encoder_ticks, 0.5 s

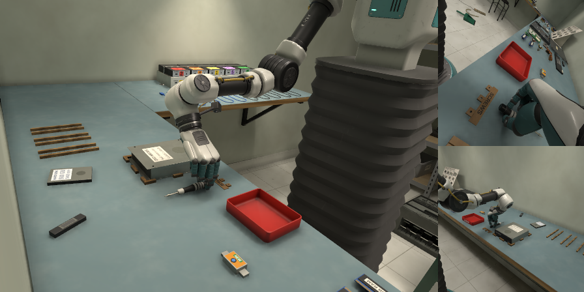R joints 29 5 63 42 -89 -87, 493 -175 816, 1 0 -100, 9 100 0, 6, tips 15 32 124, 15 61 126, 6 44 72, -10 40 65, -22 39 58. Torso joints 456. Base. Camera 978 338 1226, -66 -64 -40, -72 68 9
2372,2110,2761,2522,1037,1053,6,15,32,124,15,61,126,6,44,72,-10,40,65,-22,39,58,456,0,0,2048

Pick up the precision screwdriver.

2275,2113,2951,2519,1073,1046,3,15,34,124,15,60,125,6,44,72,-10,40,65,-21,39,58,456,0,0,2048
